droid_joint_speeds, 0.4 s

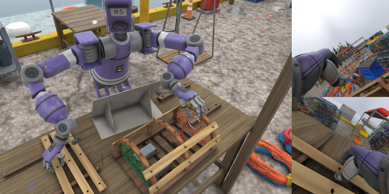R joints 115 79 -121 100 43 -69 126, 434 -527 28, 10 1 -99, 14 -99 0, 31, tips 16 24 124, 21 71 125, 4 70 125, -13 70 122. L joints 128 32 -112 108 9 -79 107, 663 93 287, 70 9 -71, -70 -10 -71, 45, tips 15 -17 124, 21 -76 126, 4 -76 125, -13 -77 122. Torso joints 414. Base. Camera 1137 -461 962, -65 40 -64, 50 86 2

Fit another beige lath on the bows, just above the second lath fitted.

[0.21, 0.22, 0.22, 0.21, 0.12, -0.22, -0.41, 0.83, 0.000, 0.000, 0.000, 0.000, 0.000, 0.000, 0.000, 0.000, 0.000, 0.000, 0.000, 0.000, -0.01, 0.01, 0.00, 0.06, -0.14, 0.01, 0.04, 0.69, 0.000, -0.017, -0.002, 0.000, 0.017, -0.002, 0.000, 0.010, -0.001, 0.000, 0.011, 0.000, 0.000, 0.000, 0.000, 0.000]
